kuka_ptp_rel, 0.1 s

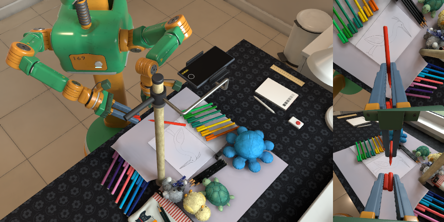R joints 120 1 -119 84 -7 22 -60, 366 196 892, 4 83 -56, 100 -1 5, 19. L joints -27 131 38 101 113 -86 -57, 370 285 887, 14 17 -98, 99 -1 14, 8. Torso joints 621. Camera 1017 323 1810, -60 -2 -80, -2 100 0

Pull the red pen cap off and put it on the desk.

R: PTP_REL {A1 -2.02, A2 2.90, A3 -0.56, A4 1.00, A5 0.66, A6 -0.26, A7 -3.29}
R: GRIP(0.0)
L: PTP_REL {A1 -0.49, A2 -0.70, A3 -0.46, A4 0.50, A5 -1.40, A6 0.58, A7 -2.29}
L: GRIP(0.2)
